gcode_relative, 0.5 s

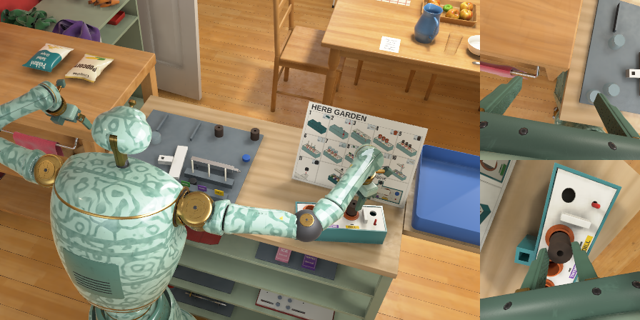R 404 -675 132, -1 2 -100, -70 -71 -1, 35. L 361 332 226, 44 0 -90, 0 -100 0, 110. Base. Camera -709 -620 1391, 67 21 -72, 31 -95 2

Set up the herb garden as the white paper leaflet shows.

T1 G91 G1 X0.0 Y-0.4 Z-7.2 A0.0 B0.0 C0.0 S29.7
